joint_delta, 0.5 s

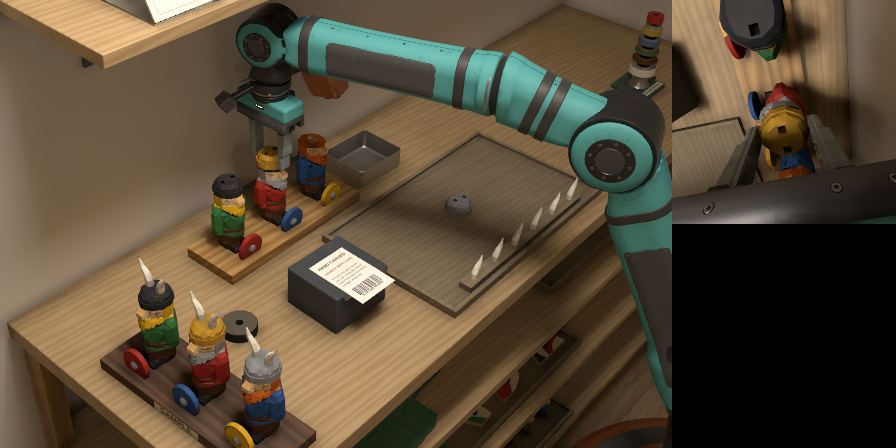R joints -24 22 69 0 89 108, 805 335 149, 0 0 -100, 99 11 0, 50. Base. Camera -241 1190 1043, 57 -55 -61, -68 -73 3

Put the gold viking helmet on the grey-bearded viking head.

R500499509500492500492 B500500500
